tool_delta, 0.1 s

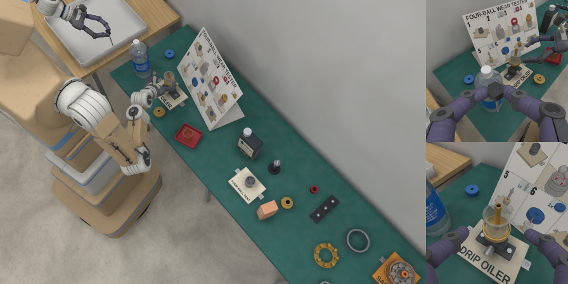R -171 1373 887, 29 59 76, 94 -1 -35, 68, tips 0 -43 146, 0 42 147. L -406 1210 1019, 82 57 -5, -6 0 -100, 13, tips 0 13 146, 0 -16 146. Base. Camera 2274, 3 92 40, 100 -3 0

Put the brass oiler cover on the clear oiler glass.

R451498488501499501501t500500500i500500500 L500500500500500500487t500487494i500518493 B500500500
